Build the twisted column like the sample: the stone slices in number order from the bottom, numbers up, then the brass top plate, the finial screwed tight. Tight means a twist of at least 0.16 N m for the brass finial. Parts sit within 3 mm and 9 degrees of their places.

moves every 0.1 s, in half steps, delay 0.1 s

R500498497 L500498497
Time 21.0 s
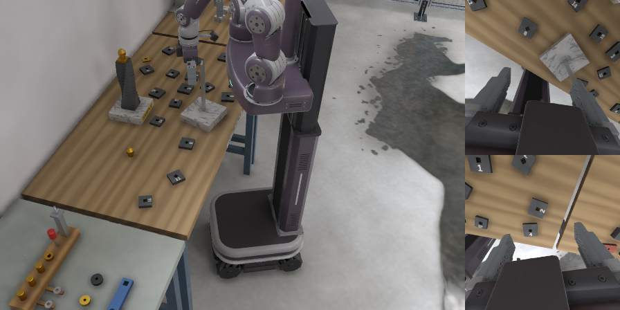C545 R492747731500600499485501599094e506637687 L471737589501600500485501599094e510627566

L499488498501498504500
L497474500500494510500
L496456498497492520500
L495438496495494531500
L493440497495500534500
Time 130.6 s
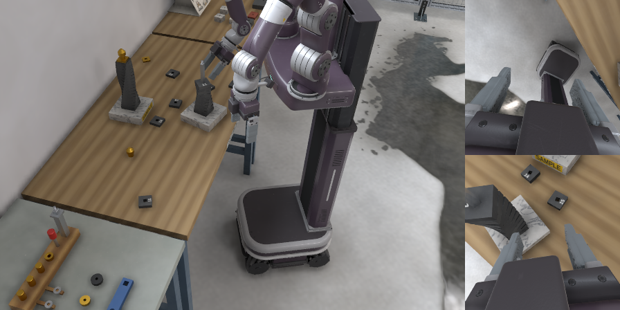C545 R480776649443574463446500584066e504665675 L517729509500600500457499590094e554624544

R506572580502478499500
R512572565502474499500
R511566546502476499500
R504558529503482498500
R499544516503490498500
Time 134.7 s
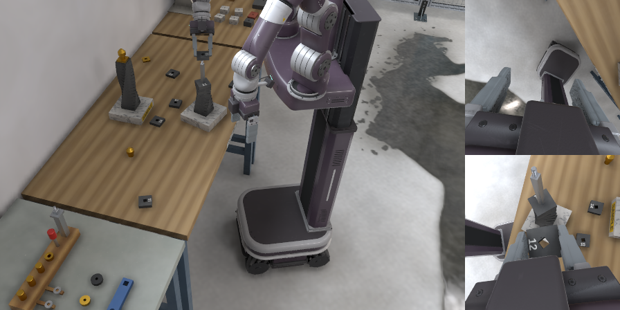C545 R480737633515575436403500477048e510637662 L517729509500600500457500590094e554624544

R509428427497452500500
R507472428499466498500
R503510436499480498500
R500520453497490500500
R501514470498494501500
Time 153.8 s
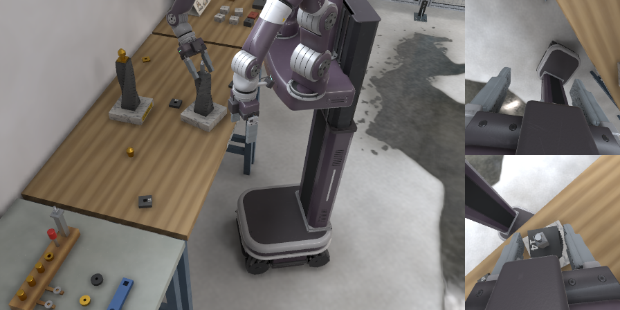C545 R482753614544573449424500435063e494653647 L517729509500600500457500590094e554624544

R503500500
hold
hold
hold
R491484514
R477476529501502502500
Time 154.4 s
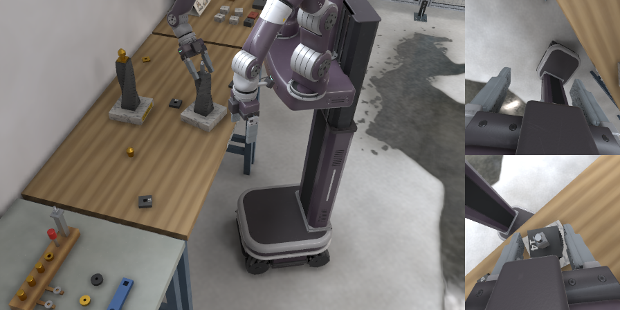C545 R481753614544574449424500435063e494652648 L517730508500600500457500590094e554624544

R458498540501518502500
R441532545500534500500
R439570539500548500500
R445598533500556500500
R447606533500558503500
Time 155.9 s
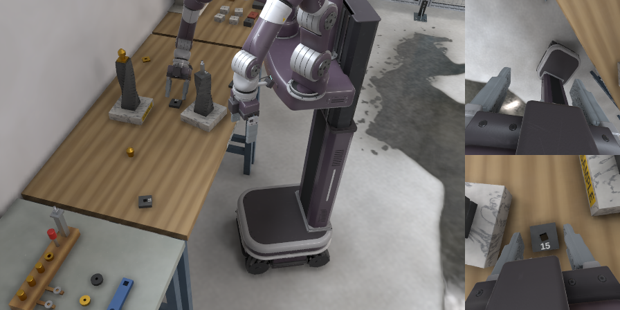C545 R448799636485574435403500522063e482691669 L517729509500600500457500590094e554624544

R503498500501500502500
hold
hold
R499518491
R495532484
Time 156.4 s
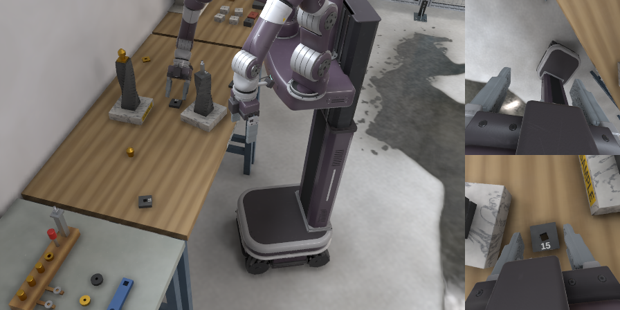C545 R448799636485575435403499523063e482693668 L517729509500600500457500590094e554624544

R498524487
R500510493500502500500
hold
hold
R501498502
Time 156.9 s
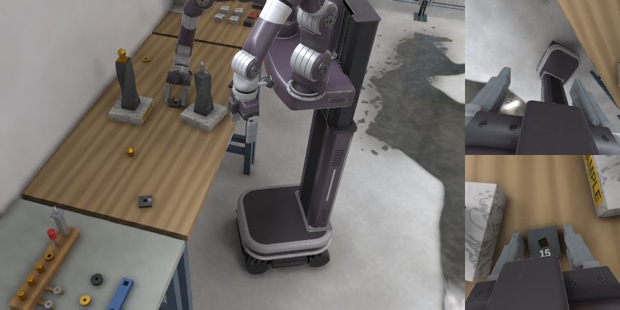C545 R448804633485575435403500523063e481696667 L517729509500600500457500590094e554624544

R501500502500500500473
hold
hold
hold
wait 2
R503478500
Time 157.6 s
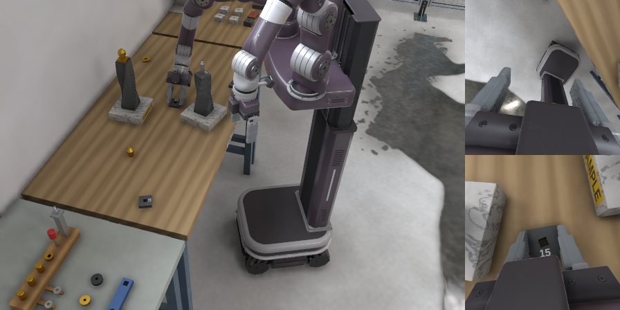C545 R448805633485575435403500523046e481697667 L517729509500600500457500590094e554624544

R506452498500496500500
R517422493500482500500
R531398488500468500500
R542386482499456498500
R548382480499446498500
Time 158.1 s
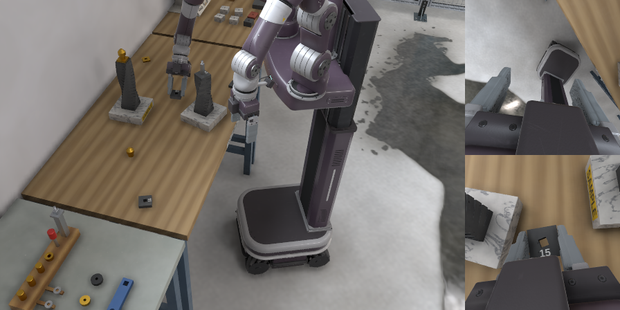C545 R453782631497575434400499503046e484676665 L517729509500600500457500590094e554624544

R548382480499444498500
R546382482499446498500
R543382484499448498500
R540380483500452497500
R535378484500454497500
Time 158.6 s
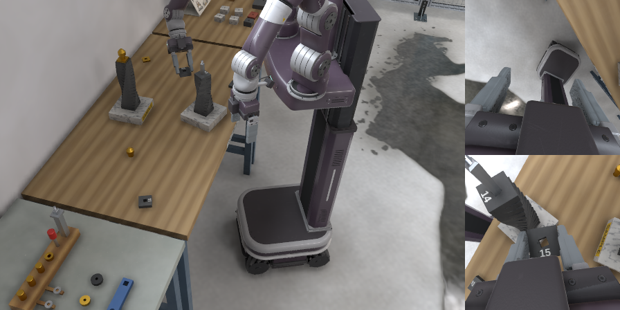C545 R463753627526575439409499460046e493654658 L517729509500600500457500590094e554624544

R535382484498456497500
R543404474498462497500
R552434462500466497500
R552476460500476497500
R549510462499488498500
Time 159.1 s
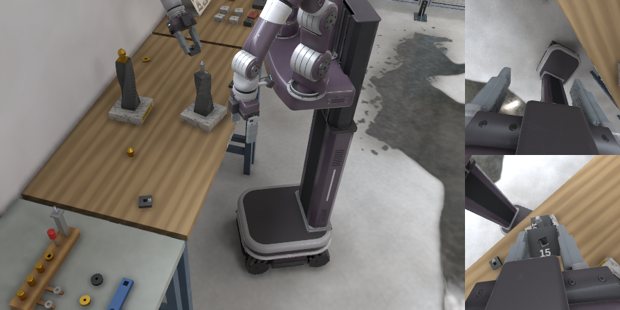C545 R476730618547575453429500429046e502642649 L517729509500600500457500590094e554624544

R536518471497494500500
R523512484500496500500
R513504493
hold
hold
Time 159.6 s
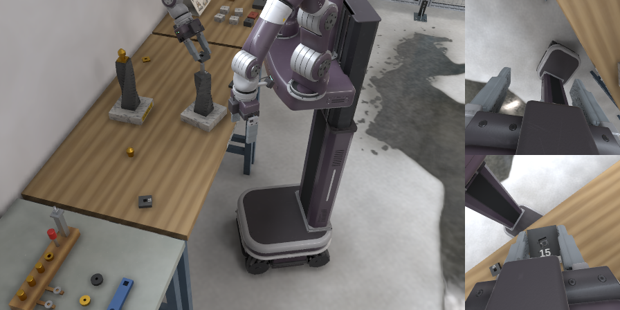C545 R481733614549575454431500427046e503642646 L517729509500600500457500590094e554624544

hold
R501508502500502500500
R501518502
R501520502498502501500
R503520500
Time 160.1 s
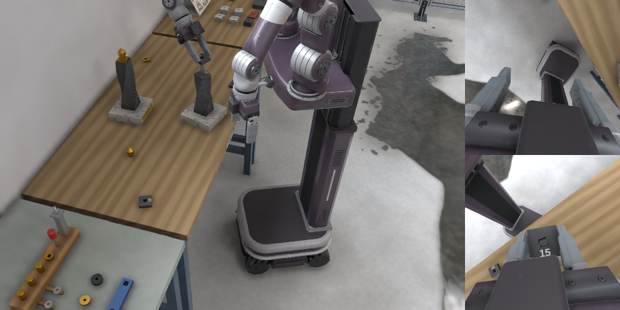C545 R481736614548574453431500428046e501643646 L517729508500600500457500590094e554624544

R504522502
R504526502
R501540502
R502550499
R503542500
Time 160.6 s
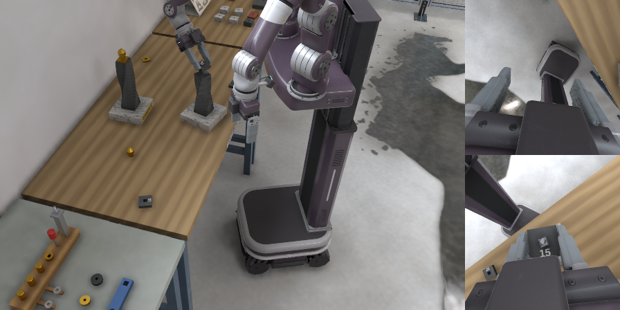C545 R481746614548574453431500428046e497649646 L517729509500600500457500590094e554624544

R503528500500502500516
R503514500
hold
hold
hold
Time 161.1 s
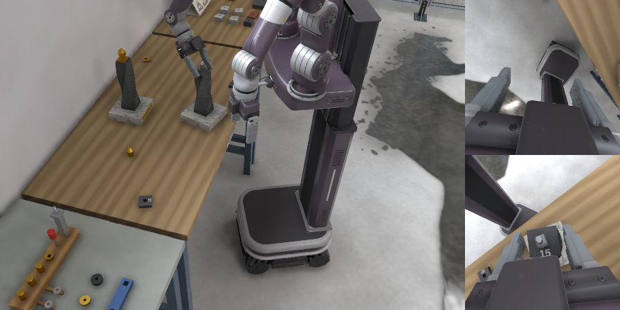C545 R482750614548574453430500429062e495651646 L517729508500600500457500590094e554624544

hold
R491486511
R481472521
R479448525500498500500
R485424521
R506412501
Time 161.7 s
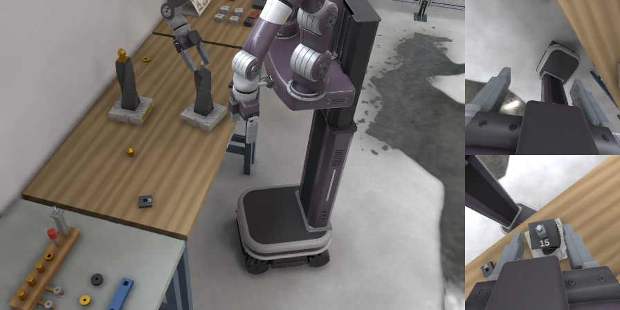C545 R477741618548574453430500428062e498647649 L517729509500600500457500590094e554624544

R523412484
R526424478
R517438483
R510454490
R506470495
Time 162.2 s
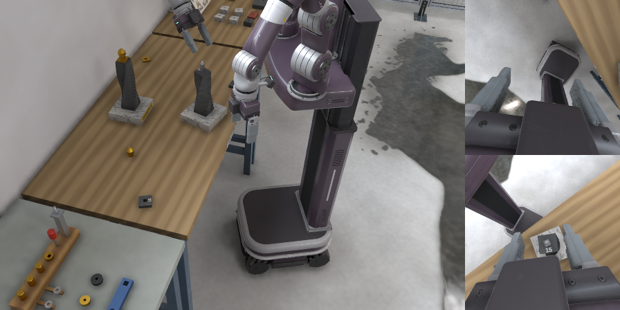C545 R481720614548575454430500428062e509636647 L517730508500600500457500590094e554624544

R504486499
R503494500
hold
hold
B500501500
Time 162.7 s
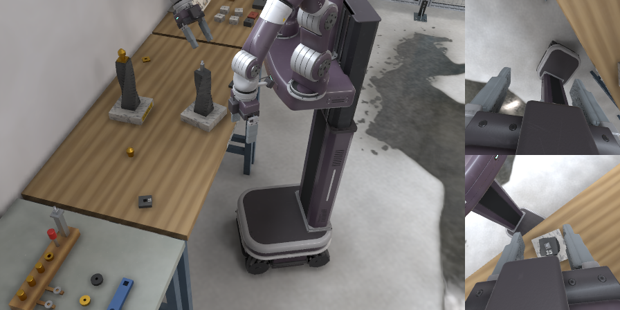C545 R481719613548574453431500428062e509635647 L517729508500600500457500590094e554624544

B505506504
B513515512
B522525520
B530534527
B535540532
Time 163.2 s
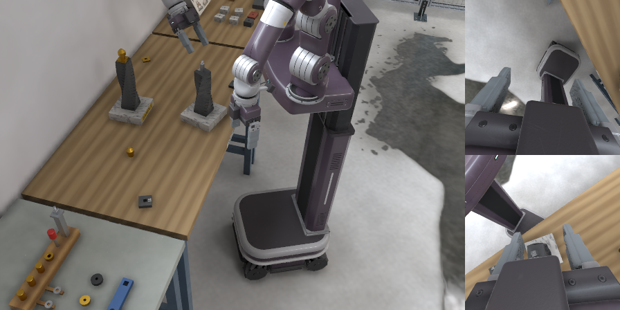C545 R475718597550574456435499424062e500635631 L516729495499600500451500587094e550624531

B538544535
B538545535
B536543533
B532538530
B526530524
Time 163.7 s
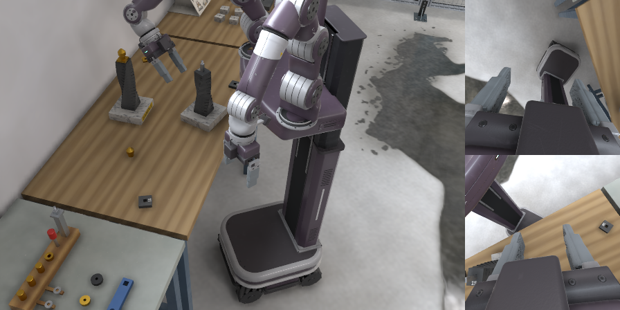C545 R461719555556574463445500416062e482635595 L515730459500600501441499581094e545624501

B518520516
B509510508
hold
hold
hold
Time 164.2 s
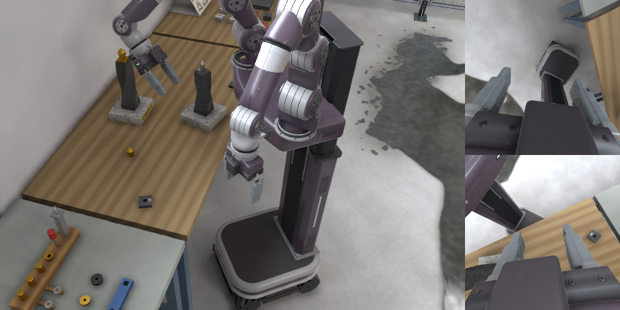C545 R459718547557574465448500415062e479635586 L516729452500600500438500579094e545624495

hold
hold
hold
R502498503
hold
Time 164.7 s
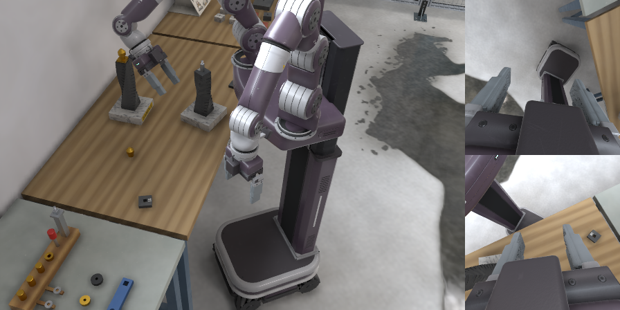C545 R459719546557574465448500415062e479635586 L516730451500600500438500579094e544624494

hold
R497516492500504500504
R489538481500508500500
R481566467500512500500
R476588456500518500500
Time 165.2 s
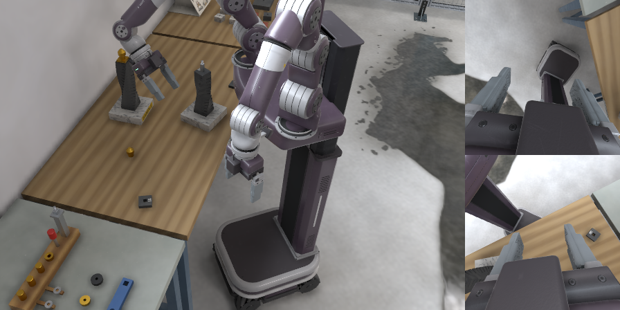C545 R456727542555574462443500418066e474640583 L516729452500600500438500579094e544624494

R472600451500522500500
R471604449498524501500
R471604447500528503503
R471604447500532503500
R470604445500536503496
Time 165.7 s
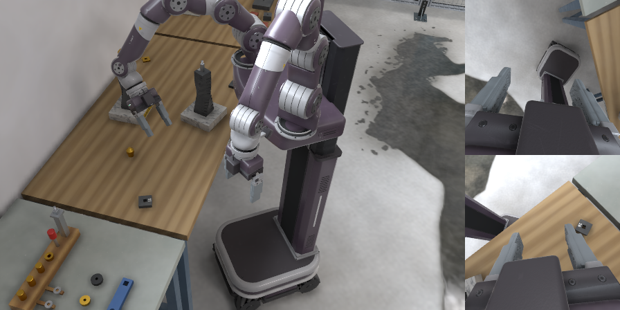C545 R448756527546574451426501433069e462659574 L516729452500600500438500579094e544624494

R467604445500540503500
R467604445500544503500
R467602445498548504500
R470596445498546504500
R472588448500542503500
